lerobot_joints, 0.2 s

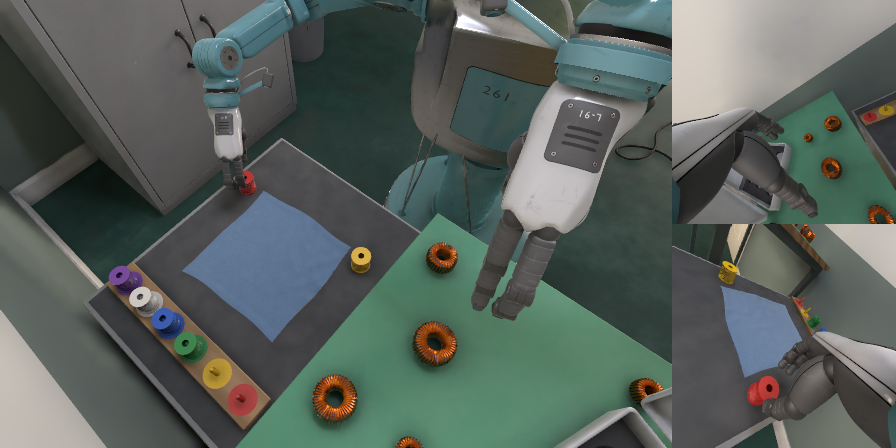R joints -30 40 50 119 79 -64 -36, 346 -481 670, 1 0 -100, 94 35 0, 51, tips 15 14 124, 22 79 126, 4 79 125. L joints 120 1 -58 84 58 -115 68, 567 -25 1039, 0 0 -100, -100 0 0, 96, tips 15 12 123, 21 -106 124, 4 -106 125. Torso joints 115. Base. Camera 775 -92 1358, -47 -20 -86, -35 93 -2
{"right_j1.pos": -29.9, "right_j2.pos": 39.7, "right_j3.pos": 49.8, "right_j4.pos": 119.1, "right_j5.pos": 79.2, "right_j6.pos": -64.4, "right_j7.pos": -35.9, "right_grip.pos": 53, "right_thumb_x.pos": 14.6, "right_thumb_y.pos": 13.7, "right_thumb_z.pos": 124.2, "right_index_x.pos": 21.5, "right_index_y.pos": 79.4, "right_index_z.pos": 125.5, "right_middle_x.pos": 3.7, "right_middle_y.pos": 79.0, "right_middle_z.pos": 124.8, "left_j1.pos": 119.7, "left_j2.pos": 1.0, "left_j3.pos": -57.8, "left_j4.pos": 84.4, "left_j5.pos": 57.6, "left_j6.pos": -115.1, "left_j7.pos": 68.4, "left_grip.pos": 100, "left_thumb_x.pos": 15.2, "left_thumb_y.pos": 12.0, "left_thumb_z.pos": 123.1, "left_index_x.pos": 21.2, "left_index_y.pos": -105.7, "left_index_z.pos": 124.2, "left_middle_x.pos": 4.1, "left_middle_y.pos": -106.2, "left_middle_z.pos": 125.3, "t1.pos": 114.6, "forward.pos": 0.0, "left.pos": 0.0, "turn_left.pos": 0.0}

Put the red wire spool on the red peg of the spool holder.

{"right_j1.pos": -29.9, "right_j2.pos": 39.7, "right_j3.pos": 49.6, "right_j4.pos": 119.0, "right_j5.pos": 79.0, "right_j6.pos": -64.4, "right_j7.pos": -35.9, "right_grip.pos": 53, "right_thumb_x.pos": 14.7, "right_thumb_y.pos": 13.4, "right_thumb_z.pos": 124.2, "right_index_x.pos": 21.5, "right_index_y.pos": 79.5, "right_index_z.pos": 125.5, "right_middle_x.pos": 3.8, "right_middle_y.pos": 78.2, "right_middle_z.pos": 124.8, "left_j1.pos": 119.8, "left_j2.pos": 1.0, "left_j3.pos": -57.8, "left_j4.pos": 84.4, "left_j5.pos": 57.5, "left_j6.pos": -115.1, "left_j7.pos": 68.4, "left_grip.pos": 100, "left_thumb_x.pos": 15.2, "left_thumb_y.pos": 12.0, "left_thumb_z.pos": 123.1, "left_index_x.pos": 21.2, "left_index_y.pos": -105.7, "left_index_z.pos": 124.2, "left_middle_x.pos": 4.1, "left_middle_y.pos": -106.2, "left_middle_z.pos": 125.3, "t1.pos": 114.6, "forward.pos": 0.1, "left.pos": 0.0, "turn_left.pos": 0.0}
